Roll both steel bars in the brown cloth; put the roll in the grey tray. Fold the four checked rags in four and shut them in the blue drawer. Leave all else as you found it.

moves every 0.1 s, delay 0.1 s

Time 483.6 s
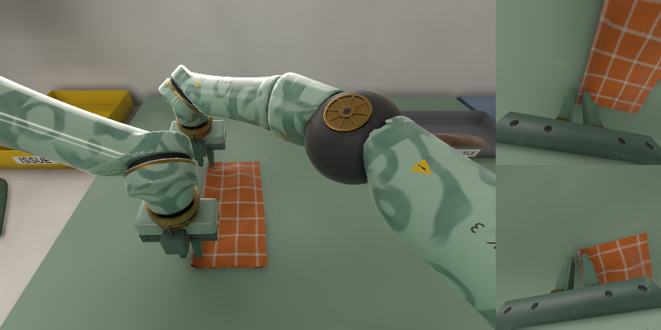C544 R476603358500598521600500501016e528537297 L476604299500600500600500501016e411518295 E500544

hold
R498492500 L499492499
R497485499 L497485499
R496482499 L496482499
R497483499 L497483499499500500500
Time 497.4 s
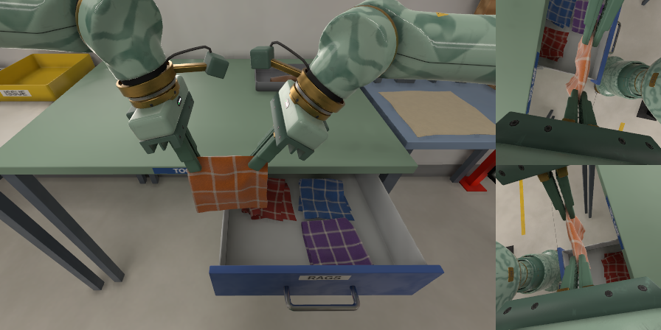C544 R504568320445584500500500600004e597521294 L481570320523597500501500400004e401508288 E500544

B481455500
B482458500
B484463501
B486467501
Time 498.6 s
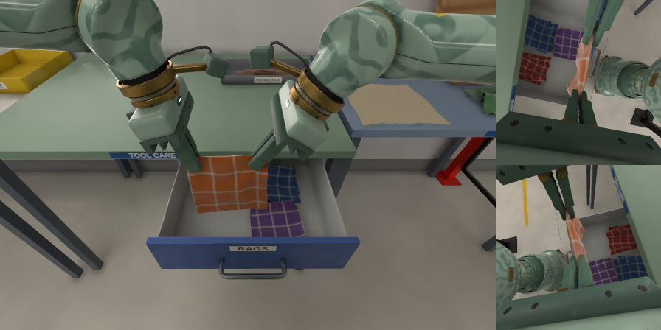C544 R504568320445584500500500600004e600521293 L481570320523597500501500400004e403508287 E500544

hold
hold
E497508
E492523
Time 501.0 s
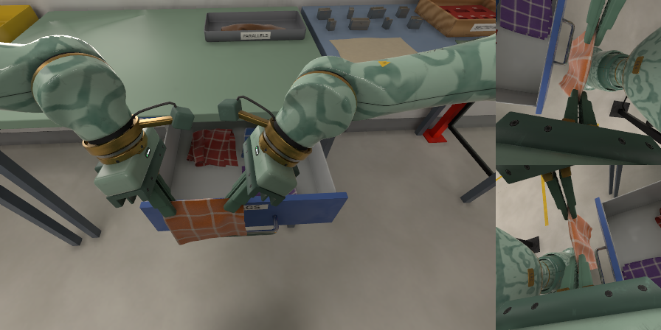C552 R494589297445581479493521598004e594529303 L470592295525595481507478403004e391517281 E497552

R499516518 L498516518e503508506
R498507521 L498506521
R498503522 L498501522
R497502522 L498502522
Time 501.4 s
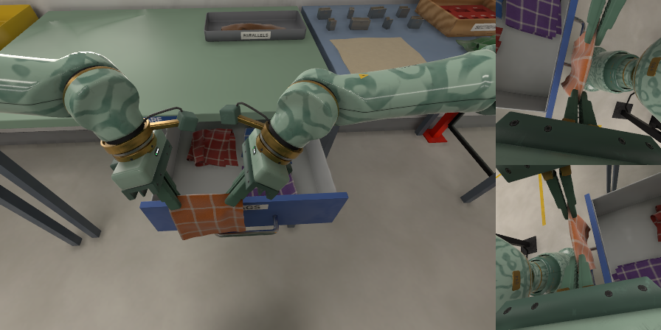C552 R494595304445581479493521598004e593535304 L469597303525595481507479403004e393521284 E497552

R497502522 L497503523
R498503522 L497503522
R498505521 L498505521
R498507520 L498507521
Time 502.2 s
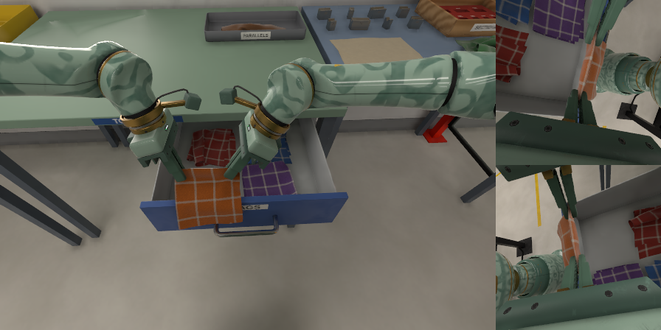C552 R491601323445581479493521598004e586540307 L467604321525595481507479403004e399526290 E497552

R498520513 L498520514
R499521512 L498521513
R499521511 L499521511
R499521509 L499521510
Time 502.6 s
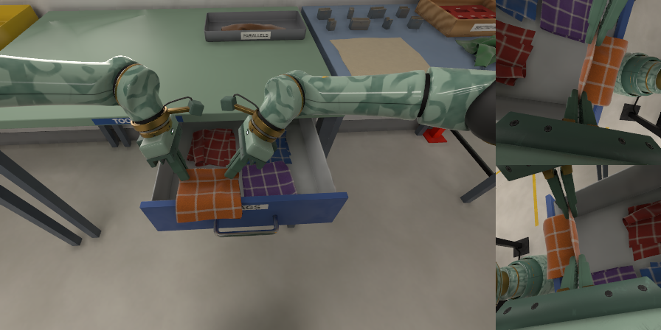C552 R491610329445581479493521598004e582546307 L467612327525595481507479403004e402531293 E497552

R499521508500500499500 L499520509
R499521508 L499520508
R499521508 L499520508
R499520508 L499520508
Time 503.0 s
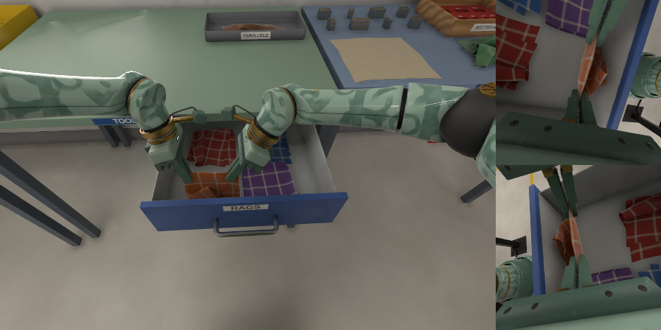C552 R490619333446581479493521598004e578552308 L466622331525595481507479403004e405537295 E497552

R499518507 L499518508
R499515506 L499516507
R499514506 L499514507
R500513507 L499513507501500500500
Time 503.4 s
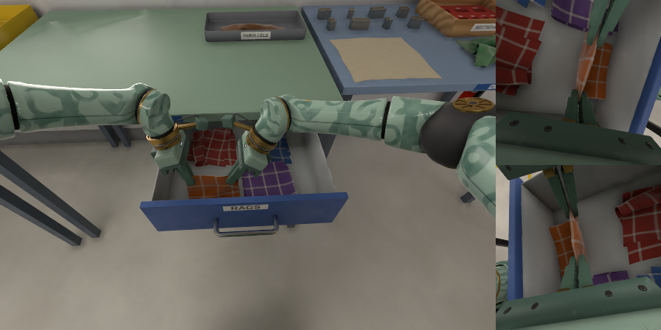C552 R490627336445581479493521598004e574557307 L466629334525595481507479403004e409543296 E497552

R499513508501500500500 L499512508502500500500
R499512510503500500500 L499512509502500500500
R499511511504500500500 L499511511503500500500
R499509512504500501500 L499510512504500500500
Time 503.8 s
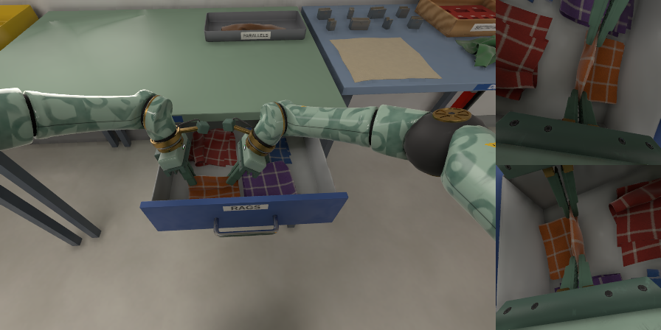C552 R489633340445582481493519598004e570561307 L465635338525595483507481402004e412547297 E497552

R499508514506500501500 L499508514506500500500
R498507514507500500500 L498506515508500501500
R498504512507500500500 L498504512507500501500
R499502509505500500500 L499502509505500500500
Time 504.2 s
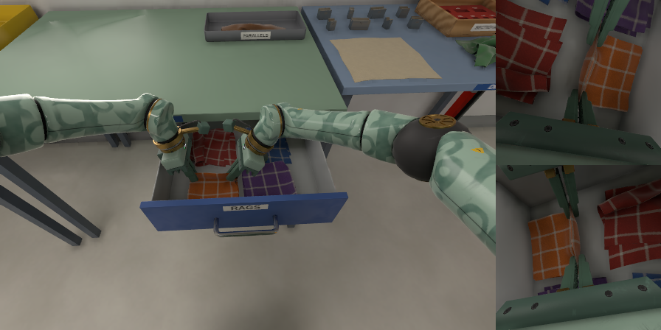C552 R489636346445582487493511599004e566563306 L465638344525597492507490401004e414550298 E497552

R500501505 L500501505
hold
L500500500501500500500
hold
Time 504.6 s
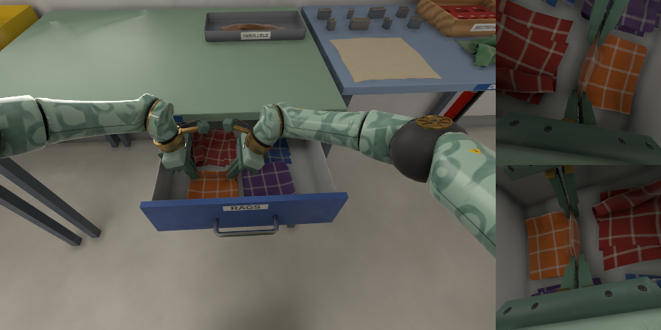C552 R489637348445583490493508599004e566564306 L465639346525597494507493400004e414550298 E497552

hold
R499499501502500500520 L499498501501500500520
R499499503503501501500 L499497503502500501500
R499497505504501501500 L499497505504499501500
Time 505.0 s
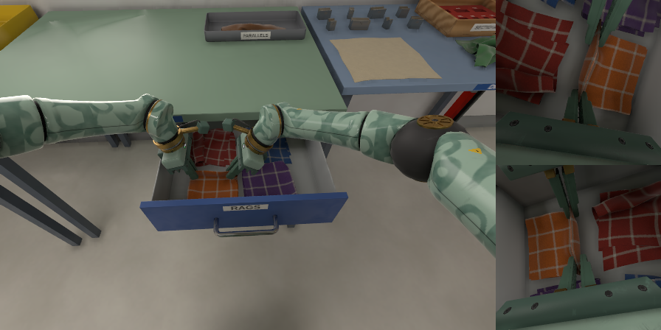C552 R488636348445583491493506600023e566563306 L464639346525597496507494400004e413550297 E497552

R499496507506500500500 L500496506505500500500e499494500
R499495509508500500500 L499495507507500500500
R499494509509500501500 L499494509509500501500
R500494510511500501500 L499494510511500501500
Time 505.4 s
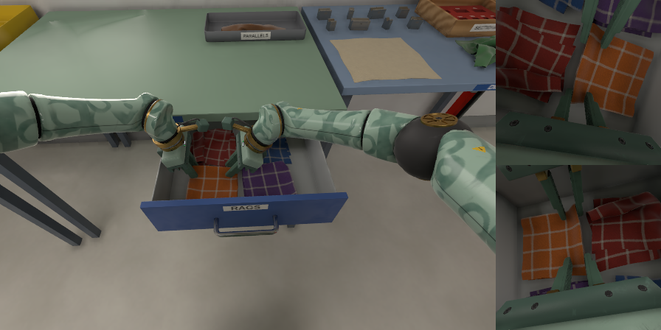C552 R488635351444583499494497600024e567563306 L464638350524597504507503400024e413548298 E497552

R499492509511500501500 L499492510511500501500
R499488506508500501500 L499488506508500501500
R500483504505500500500 L499483503505500500500
R501480500 L500480499
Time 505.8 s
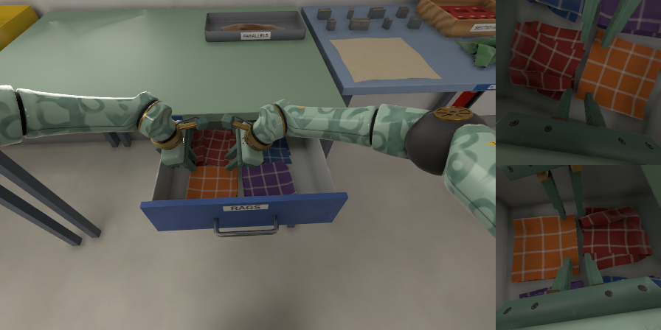C552 R488631355443582510494483598024e570560307 L464633353523596517507516402024e410545297 E497552

R500477497500500500500 L501476497500500500500
R501472493498500500500 L501471492497500500500
R501467490496500500500e510475503 L502467489496500500500
R501465488495500500500 L502465488495500500500
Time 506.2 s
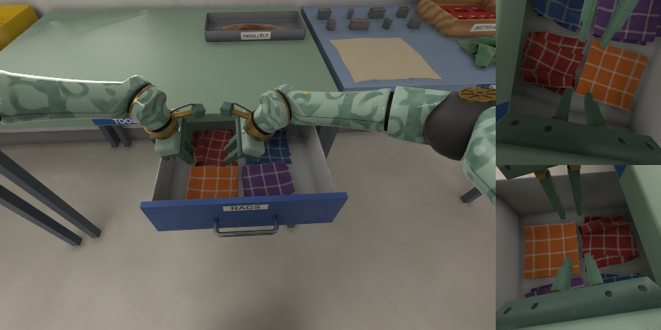C552 R488621353443582510494484599024e574554308 L464622351523596516507515401024e407538295 E497552

R502466488495500500500 L502467488495500499500
R501473490496500500500 L501473490496500499500
R501481492 L501481492497500500500
R500490496 L501490496
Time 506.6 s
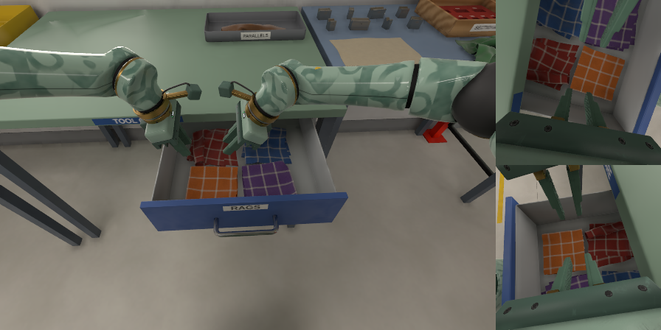C552 R489608349443582505494490599024e577544309 L464610347523597511507510401024e404530294 E497552

R500497499499500500500
hold
hold
R503498498500500499476 L500500500501503501522
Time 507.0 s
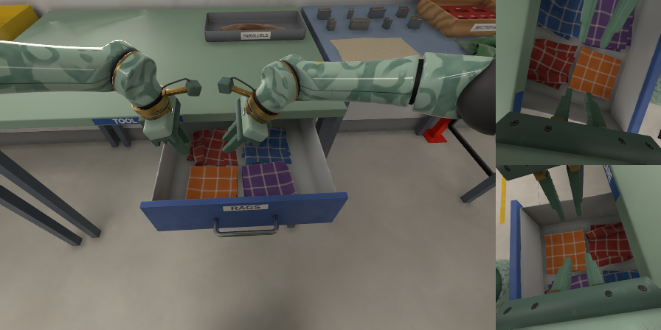C552 R489606348443582504494491599024e578543309 L465608346523597510507508401024e404528293 E497552

R506496496501500497500 L500500501503507503500
R509495495502500496500 L501501503504511505500
R511494494501500495500 L501501503505514506500
R512493494501501495500 L501501503505515506500
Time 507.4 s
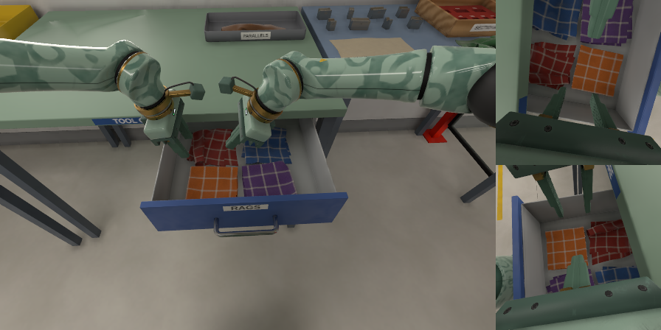C552 R491605346447585505493489599000e579540309 L465609348520597511495513401046e405528294 E497552

R512493494501501494500 L501501503505515507500
R512493494502500494500 L501501504505515507500
R512493494501500495500 L501501504505515506500
R512494494501500495500 L501502504505515506500
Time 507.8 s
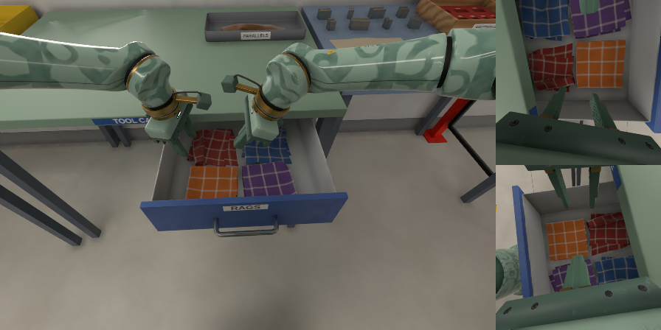C552 R496602344454588508493488599000e582534308 L465610349513598515471518406046e409526295 E497552

R511493494501501494500 L501502504505515506500
R511494493502501494500 L501502504506515507500
R510494492502500495500 L501503505506515507500
R510495491501500495500 L502504505505515506500
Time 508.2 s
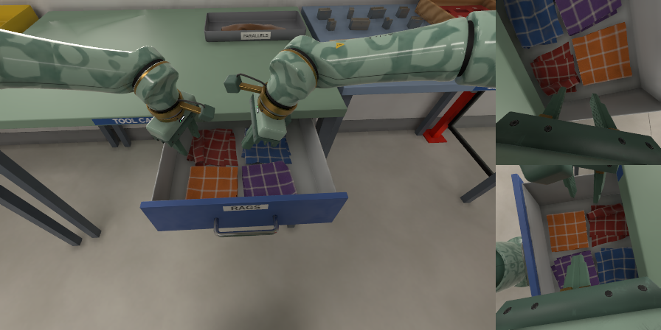C552 R501600341461592510493486599000e584529307 L466611351508598520449521417046e412525297 E497552

R509496491501501494500 L502505506504515506500
R508496491502501493500 L501507507504514507500
R507497490503501493500 L501510509504515507500e513502505
R507497489503501493500 L502512509504515507500e513504505
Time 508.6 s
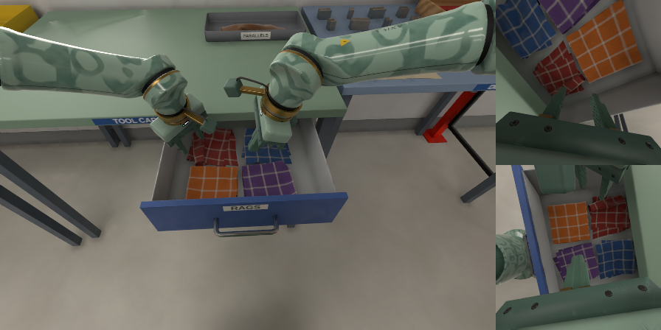C552 R505598338469594513493484599000e585524306 L466614354504597525430520432046e415526298 E497552

R506497489503501494500 L502513509504515507500e512504504
R506498489503502493500 L501513510504515507500e511507504
R505498489503502493500 L501513510504515507500e508512504
R505499488503501493500 L502513510504515507500e505516503
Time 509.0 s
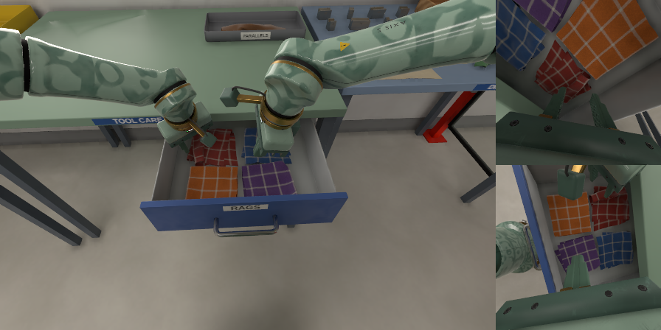C552 R507598333479596518493481598000e583518305 L467620359500595530414516451046e421528300 E497552

R506499488502501493500 L502514510504515507500
R506498488503501494500 L501513510504515507500
R505498488503502494500 L502513510504515507500e507513502
R505498488503502493500 L502513510504515506500e504517501
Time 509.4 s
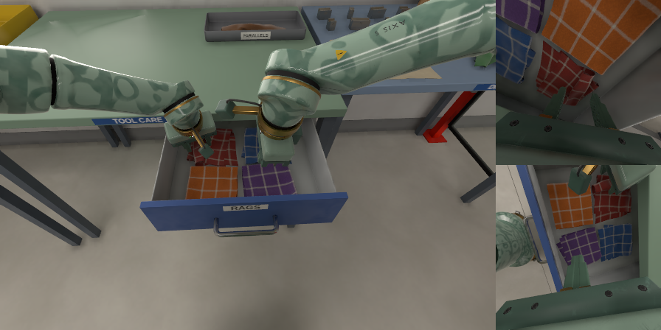C552 R510597328488597522493477597000e580514304 L468626363498594535404508472046e424534302 E497552

R505498488503501493500 L501513510504514506500e505515501
R504499490502501495500 L501510507503512505500
R504499493501501497500 L502507505502508504500
L501502503502504502500
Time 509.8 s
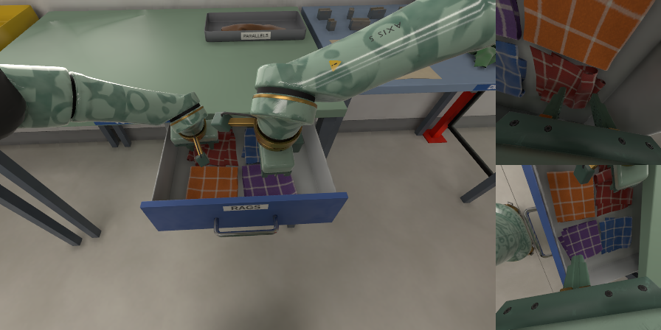C552 R512597324497597526493474596000e576510304 L468631367498592540400501491046e426540302 E497552

R500499499500500499500
hold
hold
L500504501
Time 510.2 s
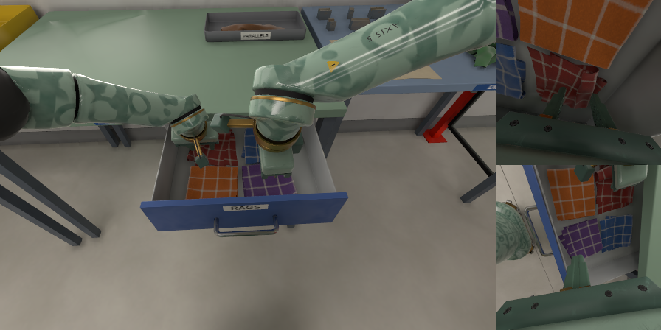C552 R512597324498597526493474596000e575509304 L468632367498591541400500493046e427540302 E497552

L500508502
L500513503
L500515503
L500513502
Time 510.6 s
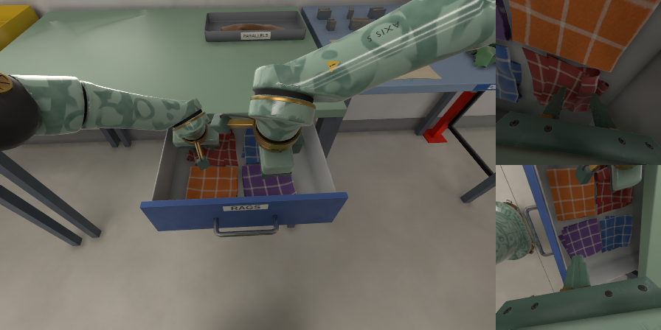C552 R512597324498597526493474596000e575509304 L468636368497591541400500493046e428543302 E497552

L500509501
L500507501
L500506500
L500504500
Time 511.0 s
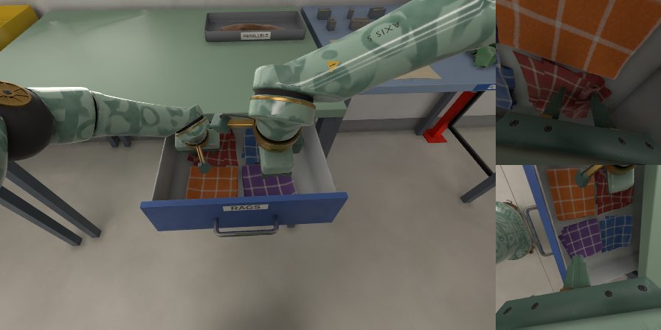C552 R512597324498597526493474596000e575509304 L468640369497591541400500493046e430548302 E497552

L500503499e499506499
L500503499499500500500e499506499
hold
hold
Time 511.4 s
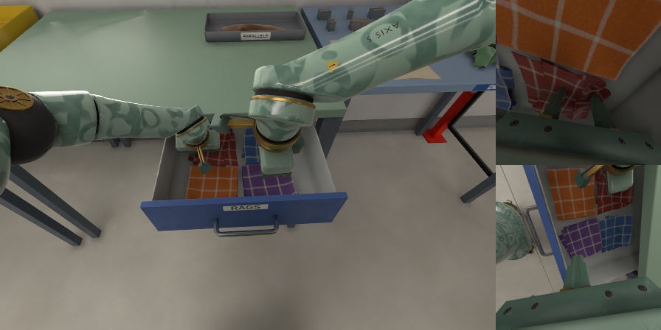C552 R512597324498597526493474596000e575509304 L468641369497591541400500493046e430549302 E497552

hold
L504503499500500500517
L507503500
L506503500
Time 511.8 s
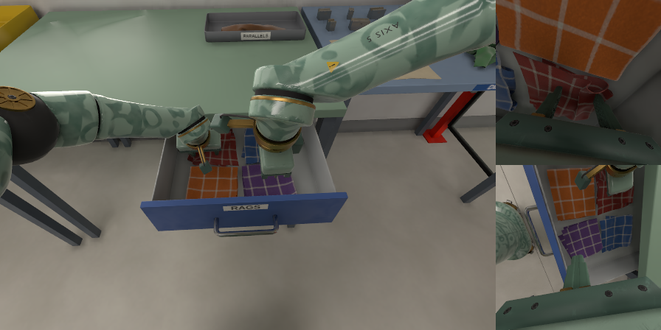C552 R512597324498597526493474596000e575509304 L469641369497591541400500493063e430549302 E497552

hold
hold
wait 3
L504503499500500500518
L507503499
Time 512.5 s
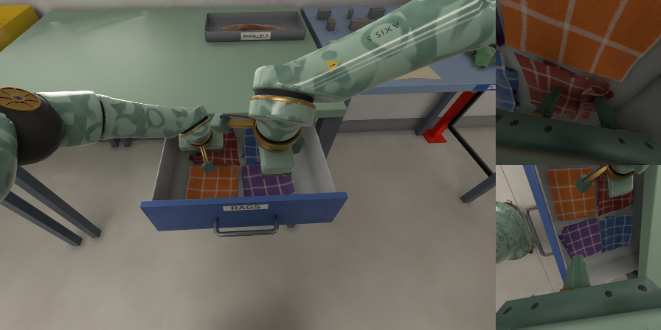C552 R512597324498597526493474596000e575509304 L470641370497591541400500493063e432550303 E497552

L506503499
hold
L501503499
hold
hold
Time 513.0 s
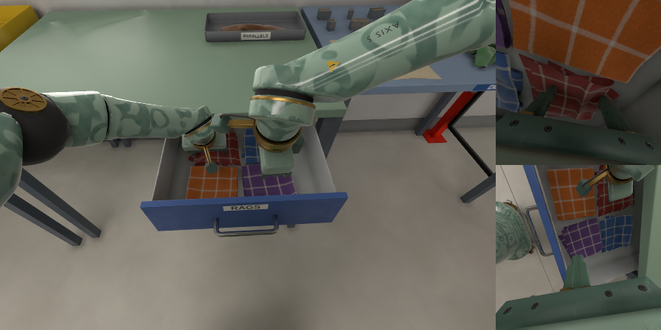C552 R512597324498597526493474596000e575509304 L472641370497591541400500493080e433550303 E497552

hold
R500500498 L500499499499500500500
R499500495 L500495499
R498500492 L500490499
R497500490501500500500 L500485498
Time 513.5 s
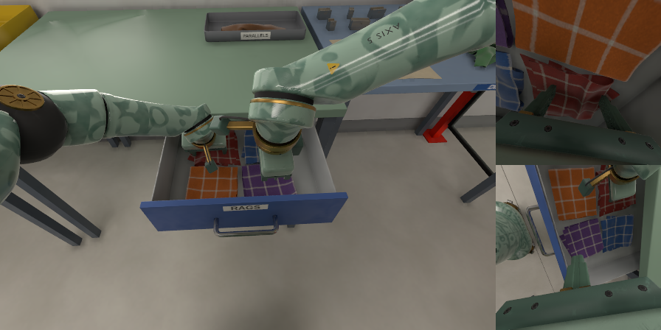C552 R512597322498597525493474596000e575509304 L472639369497592540400500493081e433549302 E497552

R495501486 L500480495
R493502483501500500500 L499475492
R491502480502500500500e486495500 L498471487
R490503478502500501500 L497468483499500500500
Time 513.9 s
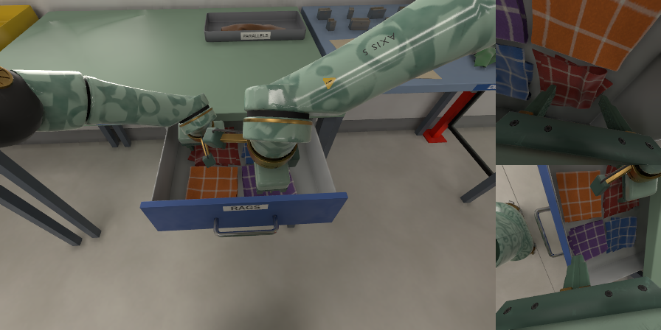C552 R510598316498596527493473596000e573509304 L472630367497591541400500493081e430542303 E497552

R490505479502500501500 L496465480498500499500
R491507483502500500500 L494465478496500499500
R492507487503500500500 L492466477495500500500
R493508489503500501500 L490466475493500500500
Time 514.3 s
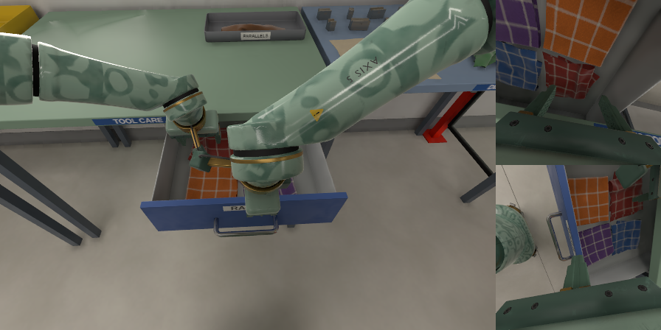C552 R506600309498595530493469595000e566508304 L470616359498593538400501493081e422530301 E497552

R494509491503500501500 L489465474492500500500
R494510493502499500500 L489465474492500499500
R494511494502499500500 L489466474492499499500
R495512494503500500500 L488467475493498499500
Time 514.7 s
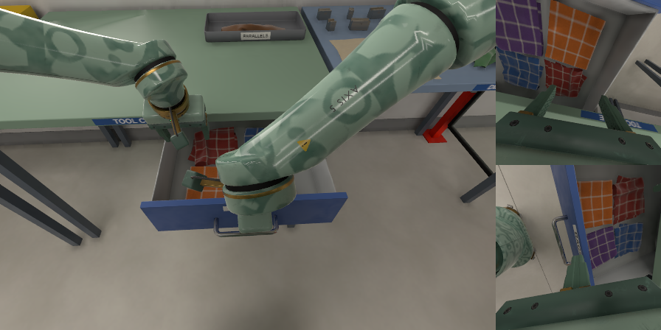C552 R503605305497594534493466594000e560511305 L465601348499596529400501493081e414518296 E497552

R496514495503500500500 L487471478493493498500
R496516497503500500500 L485475481493487497500
R497518499503500501500 L484476483494484497500
R497518500503500501500 L484477485494484497500
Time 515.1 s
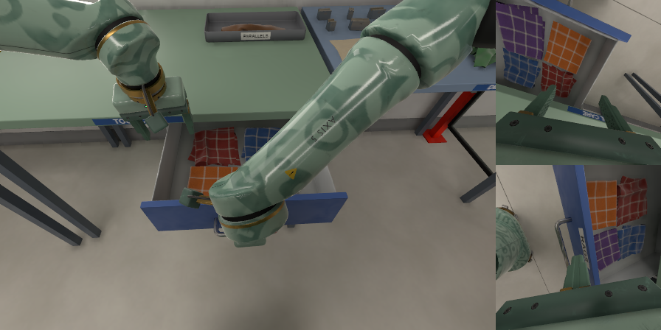C552 R501611304498592538493462592000e554515306 L459589340499598520402503480081e406510289 E497552

R498515500 L488482487495488497500
R499510500502500500500 L492487491496492498500
R500505500 L496493495498495499500
hold
